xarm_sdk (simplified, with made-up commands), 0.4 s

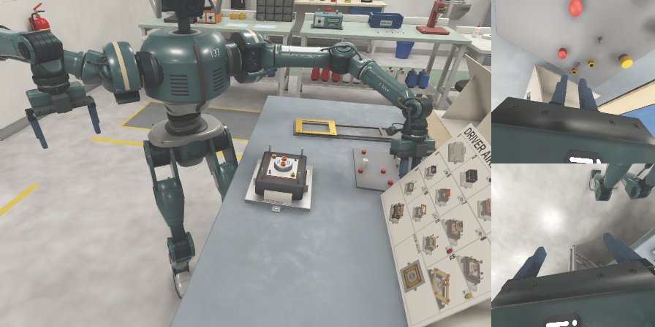R 250 -379 235, 0 0 -100, -18 98 0, 110. L 602 473 50, 29 -12 -95, 35 94 -1, 22. Base. Camera 1041 -309 604, -74 38 -56, 46 89 1
right.set_servo_cartesian([249.7, -379.3, 234.9, 180.0, -0.2, -169.5])
right.set_gripper_position(850)
left.set_servo_cartesian([601.5, 472.8, 50.3, -179.1, 18.6, 160.0])
left.set_gripper_position(170)
base.move(0.0, 0.0, 0.0)

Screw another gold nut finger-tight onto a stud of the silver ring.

right.set_servo_cartesian([249.8, -379.2, 234.9, 180.0, -0.2, -169.5])
left.set_servo_cartesian([601.1, 473.7, 26.5, -179.1, 18.6, 163.0])
base.move(-0.1, 0.1, 0.0)
